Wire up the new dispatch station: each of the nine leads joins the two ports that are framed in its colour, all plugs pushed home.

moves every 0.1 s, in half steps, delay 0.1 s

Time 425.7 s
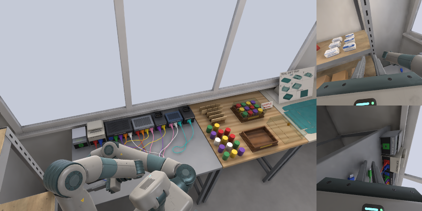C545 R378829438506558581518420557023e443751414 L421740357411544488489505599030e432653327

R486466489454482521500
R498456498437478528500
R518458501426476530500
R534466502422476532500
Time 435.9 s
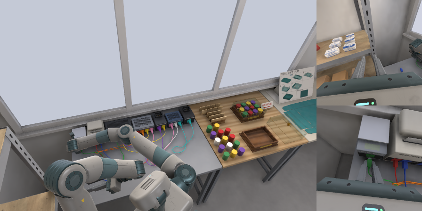C545 R367826464484586549595500531017e461750442 L422740357411544488489505599030e432653327

R500498498502500500500
hold
hold
hold
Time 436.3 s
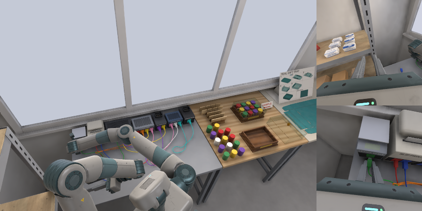C545 R367826464484586549595500531017e461750442 L421740357411544488489505599030e432653327

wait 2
R500496500500502500500
R499496506
R498498512
R497498518
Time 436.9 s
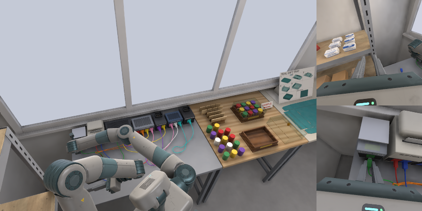C545 R367826465485586549595500530017e460750442 L421740357411544488489505599030e432653327

R495498519
R494498521
R493498527
R491498529
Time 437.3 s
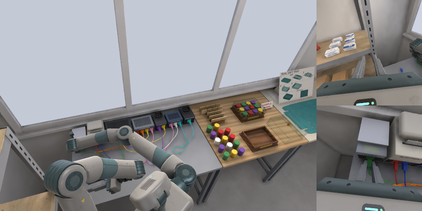C545 R367826467486587548595499530017e460751441 L422739356411544488489505599030e432653327

R491498529
hold
R495498519
R498498512
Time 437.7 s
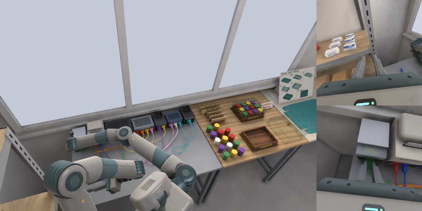C545 R366826468486587547595499530017e459751440 L422740356411544488489505599030e431654327

R499498504
R500498498
R503498496
R503498496
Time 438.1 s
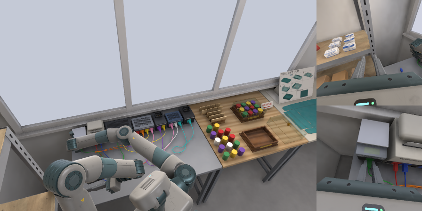C545 R366826468485586549596500530017e460751441 L421740357411544488489506599030e431654327

hold
hold
hold
R501498496500500500510
hold
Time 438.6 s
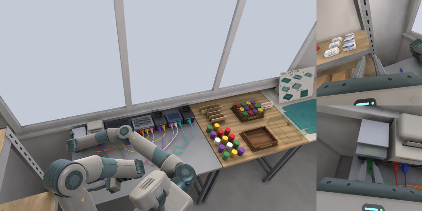C545 R366826468485585550595500530017e460751442 L421740357411544488489505599030e432653327

hold
R502496498
R502494498
R503484494
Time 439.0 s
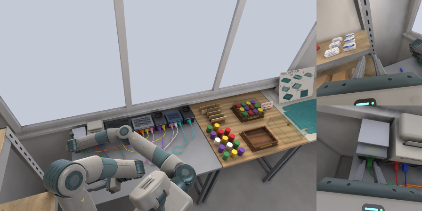C545 R366826467485586549595500530027e460751441 L421740357411544488489505599030e432653327

R506468487500498500505
R513444470498486500500
R520428451496472499500
R531436422492452497500
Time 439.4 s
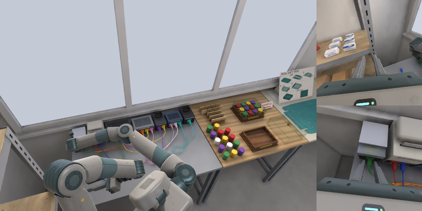C545 R367821465483586549595500533032e462747443 L421740357411544488489505599030e432653327

R541458397489438494500
R548480380487430492500
R551496375488428490500
R552506373490428488500
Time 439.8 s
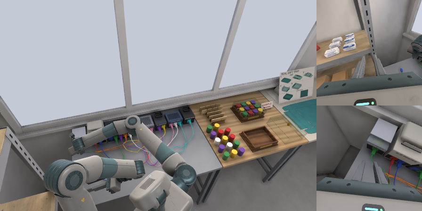C545 R374812449471589536578500563032e472740454 L422740357411544488489505599030e432653327

R551518377492430488500
R545536388492432487500
R538552405494436487500
R528552432495452491500
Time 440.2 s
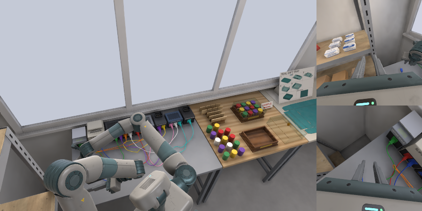C545 R383815428465592517544500590032e478740459 L422740357411544488489505599030e432653327

R517542456497470495500
R510522477
hold
hold
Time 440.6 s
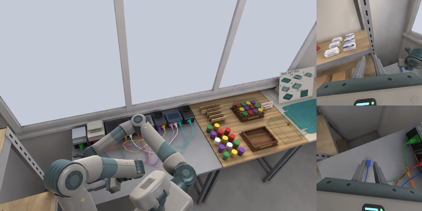C545 R387823418466594508522500598032e479744459 L421740357411544488489506599030e432653327

R500500498
hold
hold
hold
R502506498
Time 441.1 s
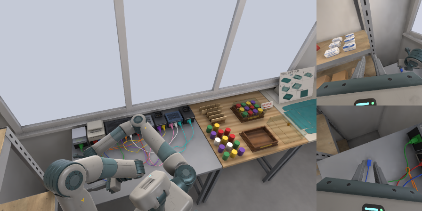C545 R387824418466594507522500598032e479745459 L421740357411544488489505599030e432653327

R502516498500500498500
R502528498
R500536498
R500534498
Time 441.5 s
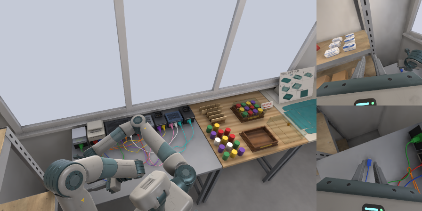C545 R387826418467594507522500598032e479746459 L422740357411544488489505599030e432653327

R500528498
R500518498
R500510498
hold
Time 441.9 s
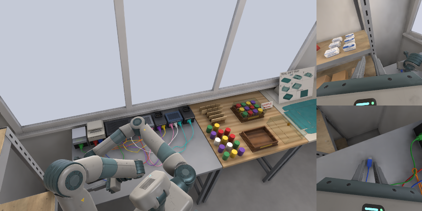C545 R387832418467594507522500598032e478750459 L421740357411544488489506599030e432653327

hold
hold
R502498498500500500468
hold
hold
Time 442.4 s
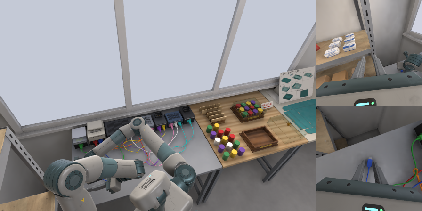C545 R387833418467594507522500598020e478750458 L421740357411544488489505599030e432653327

hold
R500496498
R500482498
R500464498500504500500
R504430503500514500500
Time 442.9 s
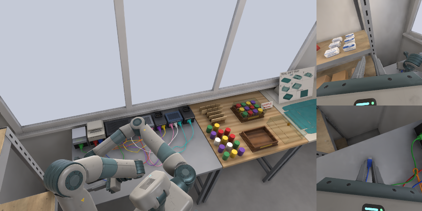C545 R387831418467594507522500598017e478749459 L421740357411544488489506599030e432653327

R510406512500528500500
R529402535500540500500
R546416562502548500500
R565446586502550500500e556460532
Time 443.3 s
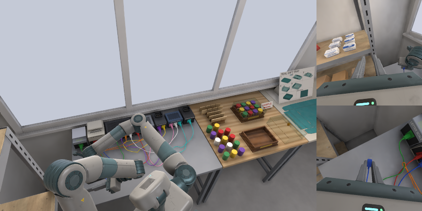C545 R390816422469594513539500592017e482739461 L421740357411544488489505599030e432653327

R572474601500552500500e567478537
R578494606500552500500e571490538
R578500606500552500500
R578502606502550498500
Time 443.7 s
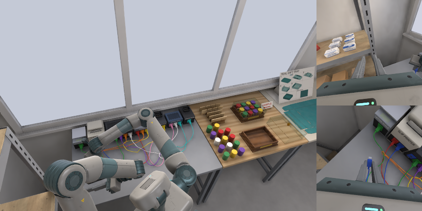C545 R401811438473594521564501577017e491736466 L422740357411544488489505599030e432654327

R576504606502550498500
R576506606502552498500
R572514605502550500500
R556532603502546500500
